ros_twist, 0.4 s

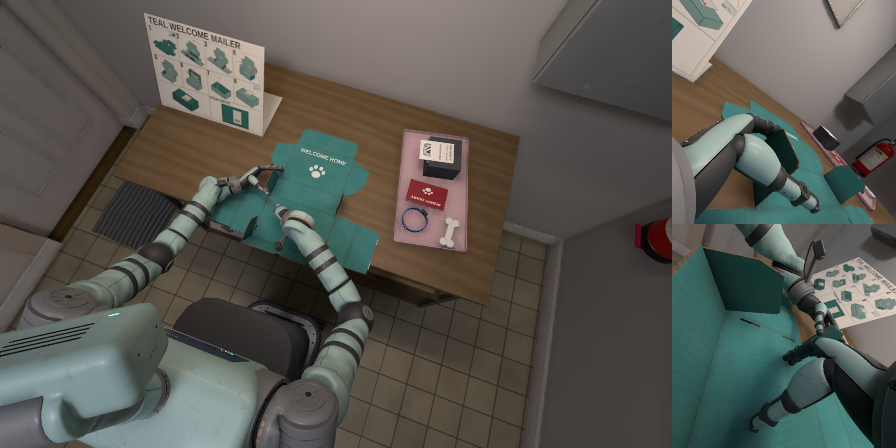R 469 32 814, 1 1 -100, 58 82 1, 80, tips 13 -7 104, 17 85 105, 5 86 104. L 580 109 858, -1 -100 -4, -100 0 6, 81, tips 13 10 103, 18 -89 104, 3 -90 105. Base. Camera 201 -231 1797, 31 10 -95, 33 -94 1

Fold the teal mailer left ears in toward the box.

right_twist: {linear: {x: -0.001, y: -0.002, z: -0.018}, angular: {x: 0.00, y: 0.01, z: 0.00}}
right_gripper: {position: 0.080}
right_thumb: {thumb_x: 0.000, thumb_y: 0.000, thumb_z: 0.000}
right_index: {index_x: 0.002, index_y: 0.001, index_z: 0.000}
right_middle: {middle_x: -0.004, middle_y: -0.001, middle_z: 0.002}
left_twist: {linear: {x: -0.088, y: -0.001, z: 0.073}, angular: {x: 0.01, y: 0.19, z: 0.04}}
left_gripper: {position: 0.080}
left_thumb: {thumb_x: 0.000, thumb_y: 0.000, thumb_z: 0.000}
left_index: {index_x: 0.000, index_y: 0.000, index_z: 0.000}
left_middle: {middle_x: 0.000, middle_y: 0.000, middle_z: 0.000}
cmd_vel: {linear: {x: 0.000, y: 0.000}, angular: {z: 0.000}}
